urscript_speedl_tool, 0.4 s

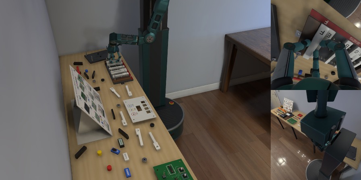R -204 908 1710, 0 100 4, 29 4 -96, 28, tips 0 -26 153, 18 10 151, -18 10 151. Base. Camera 954, -2 58 82, 100 3 0

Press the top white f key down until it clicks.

speedl(in_tool([-0.002, 0.002, -0.011, 0.00, 0.00, 0.00]), a=5)
rq_move(191)
set_thumb([0.000, -0.010, -0.001])
set_index([0.008, 0.005, 0.000])
set_middle([-0.008, 0.005, 0.000])
set_base([0.000, 0.000, 0.000])
